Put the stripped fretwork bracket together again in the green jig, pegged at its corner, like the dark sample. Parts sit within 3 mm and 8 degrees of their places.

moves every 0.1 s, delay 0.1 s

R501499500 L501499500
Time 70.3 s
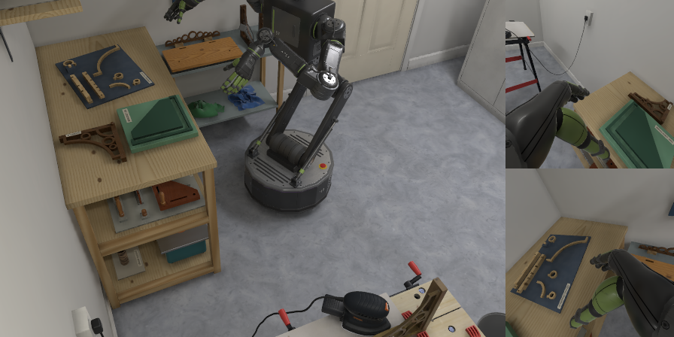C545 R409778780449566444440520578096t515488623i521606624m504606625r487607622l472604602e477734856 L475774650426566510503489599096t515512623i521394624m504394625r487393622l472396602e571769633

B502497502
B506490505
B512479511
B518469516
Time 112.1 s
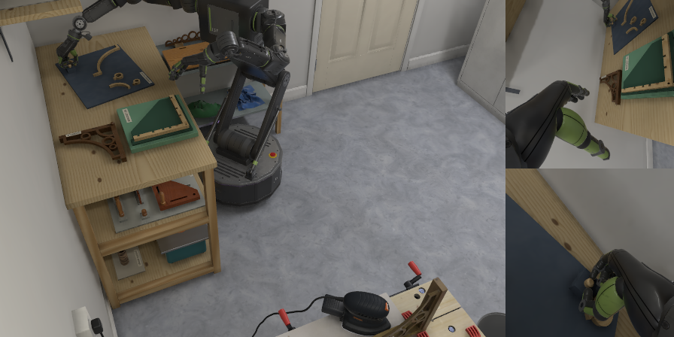C545 R276834765495600495429493430008t518530606i518562608m506543574r490540567l478539559e358762817 L445753611469591472585514449096t515512623i521394624m504394625r487393622l472396602e524752651

Rt500498500i500499499
Rt500501499i500498498m500500499r500500498l501500499
R502499501t501504499i501496497m500500497r500500497l501500497
Rt501505499
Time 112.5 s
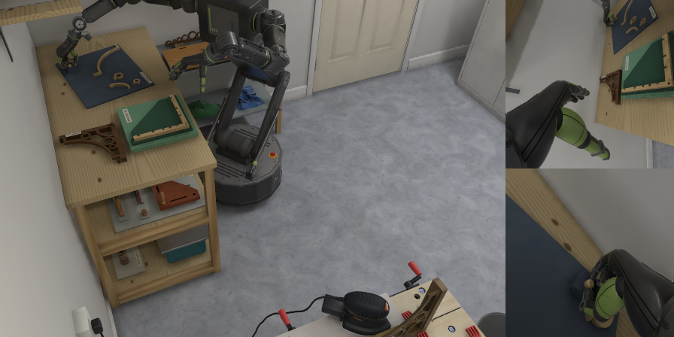C545 R276834765495600495429493430006t517530605i518560607m506543574r490540566l478539559e358762817 L445753611469591472585514449096t515512623i521394624m504394625r487393622l472396602e525752651

Rt501505499i501494498m500500497r500500497
Rm500500497r500500497l501500498
Ri501493497m500500497l501501498
Ri501493497m500500497r500500497l500501498
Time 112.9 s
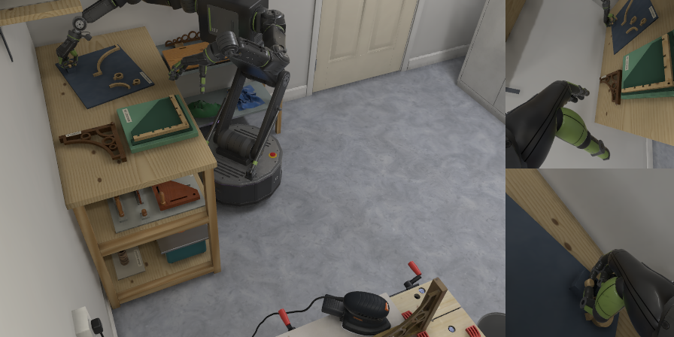C545 R276834765495600495429493430003t518533605i518559608m506543571r490540562l479539556e358762817 L445753611469591472585514449096t515512623i521394624m504394625r487393622l472396602e525752651

Rm500500497r500500497l500500498
R501497500
R501494500m500500497r500501497l500500498
R501489500
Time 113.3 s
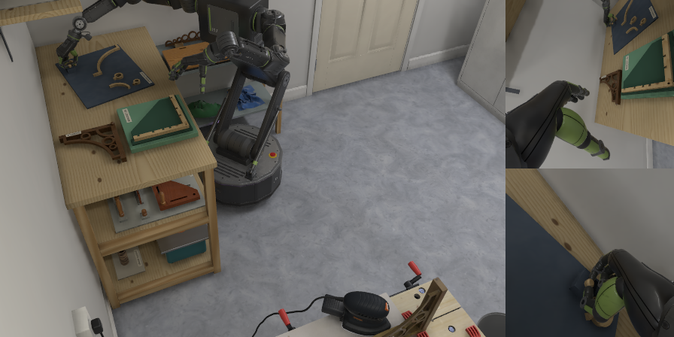C545 R276834765495600495429493430003t518533606i518559608m506544567r491540559l479540554e358762817 L445753611469591472585514449096t515512623i521394624m504394625r487393622l472396602e525752651

R502486501m500500497l500501498
R502483501
R501482500t499504498m500501498r499501499l500501499
R501485500
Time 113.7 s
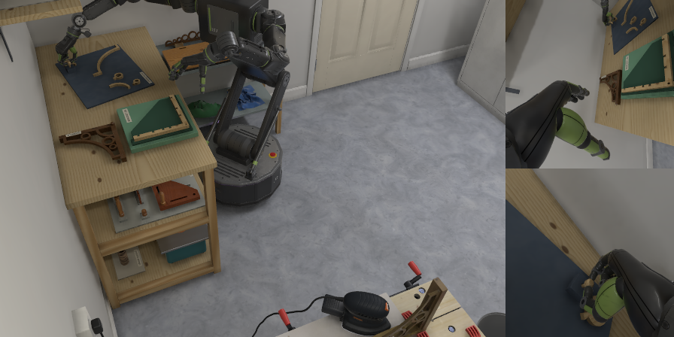C545 R276829765495600495429493430003t518533606i518559608m506544564r491541557l479541552e359761819 L445753611469591472585514449096t515512623i521394624m504394625r487393622l472396602e525752651

hold
Rm500501500r500502499l500501500
hold
hold
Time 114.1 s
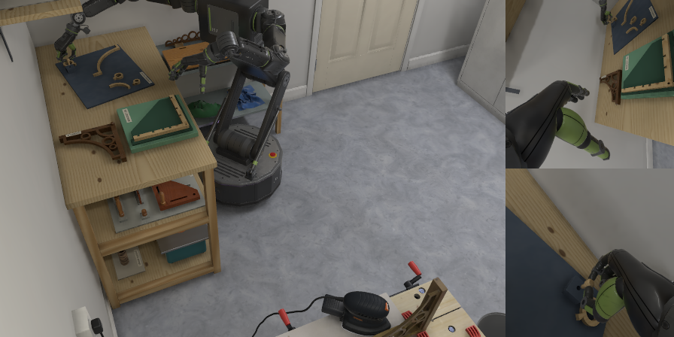C545 R276826765495600495429493430004t517534606i518559608m506545563r490542556l478542551e359760819 L445753611469591472585514449096t515512623i521394624m504394625r487393622l472396602e525752651

R502498500
R503496499
R507484494
R513473487500501500500
R523472476500502500500
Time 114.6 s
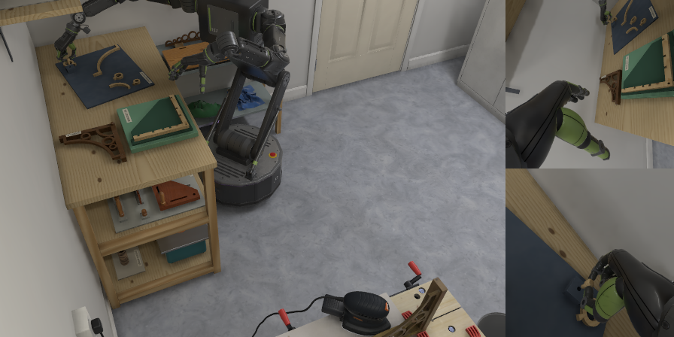C545 R277824764495600495429493430004t517534606i518559608m506545563r490543556l478542551e359759821 L445753611469591472585514449096t515512623i521394624m504394625r487393622l472396602e525752651

R532478467500503500500
R537486462500503500500
R538491462500503499500
R539494461500503499500
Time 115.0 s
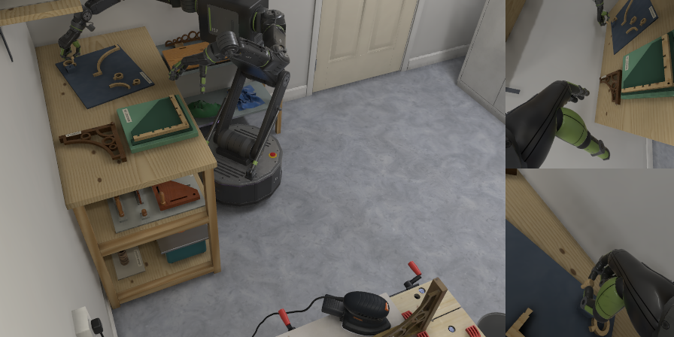C545 R289815751494600496427493432004t517534606i518559608m506545563r490543556l478542551e361758824 L445753611469591472585514450096t515512623i521394624m504394625r487393622l472396602e525752651

R540495462500503499500
R541496463500503499500
R541495463500504499500
R541495464500504499500
